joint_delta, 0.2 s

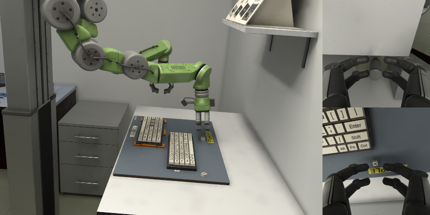R joints -28 33 32 25 25 -99 -25, 618 60 59, 15 -3 -99, 11 99 -1, 28, tips 18 -22 131, 18 22 131, -18 22 131, -18 -22 131. L joints 39 -10 60 59 49 -136 11, 410 482 93, 0 5 -100, -100 0 0, 28, tips 18 22 130, 18 -22 131, -18 -22 131, -18 22 131. Torso joints 801. Base. Camera 459 -1273 575, -2 95 -31, 100 5 7

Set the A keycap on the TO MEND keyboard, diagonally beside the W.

R515557429486487555387499t500501500i500500500m500500499r500501500 L501500500500501500499501t500500500i500500500m500500500r500500500 B500500500
